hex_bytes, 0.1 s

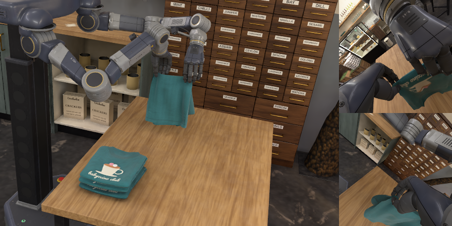R -1 590 1552, 0 100 2, 18 -2 98, 0, tips 15 44 121, 22 59 125, 4 60 124, -13 56 122, -27 58 109. L 130 589 1527, 0 100 -1, 18 1 98, 2, tips 16 -42 123, 22 -59 125, 4 -58 125, -12 -53 121, -28 -55 109. Base. Camera 1642, 4 44 90, 100 -9 0

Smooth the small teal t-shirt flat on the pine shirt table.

85B80E7DB800800800FFF8008008008008008008008008008008008008008008008587F47D27FF7FD822FFF800800800800800800800800800800800800800800800800800800
